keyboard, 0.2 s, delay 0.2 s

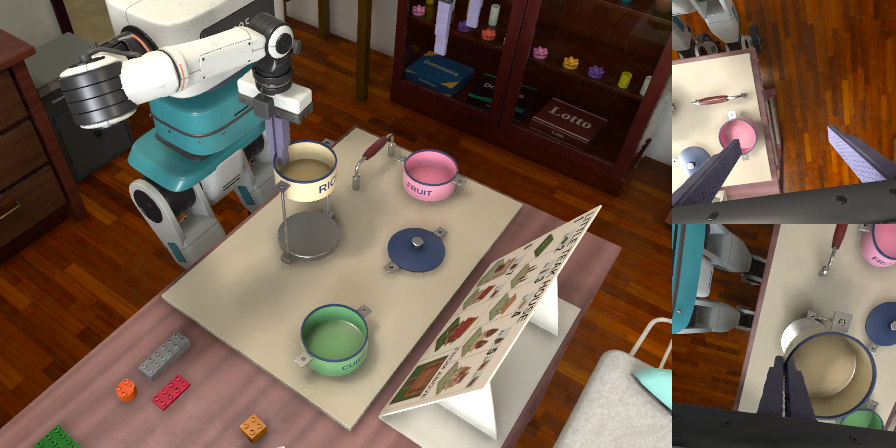R -109 797 924, 0 100 0, 86 0 -51, 4. L 258 707 1220, 0 100 0, 60 0 80, 128. Camera 1010, 0 73 68, 100 0 0

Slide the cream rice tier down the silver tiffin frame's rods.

R> d1 f25 x4
